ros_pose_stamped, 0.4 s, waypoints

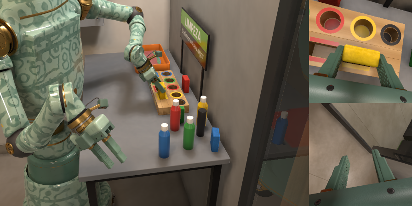R 512 -333 214, 64 0 -77, 77 -1 64, 41. L 412 309 90, 50 29 -82, 51 -86 1, 58. Base. Camera 824 -864 763, -30 80 -52, 94 35 0
right_pose: {position: {x: 0.5115, y: -0.3327, z: 0.2142}, orientation: {x: 0.666, y: 0.663, z: 0.242, w: 0.242}}
right_gripper: {position: 0.0412}
left_pose: {position: {x: 0.4123, y: 0.3086, z: 0.0900}, orientation: {x: -0.920, y: -0.252, z: -0.291, w: 0.077}}
left_gripper: {position: 0.0576}
base: {forward: 0.0000, left: 0.0000, turn_left: 0.000}

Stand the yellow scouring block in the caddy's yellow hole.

left_pose: {position: {x: 0.4124, y: 0.3090, z: 0.0797}, orientation: {x: -0.919, y: -0.252, z: -0.292, w: 0.077}}
left_gripper: {position: 0.0547}
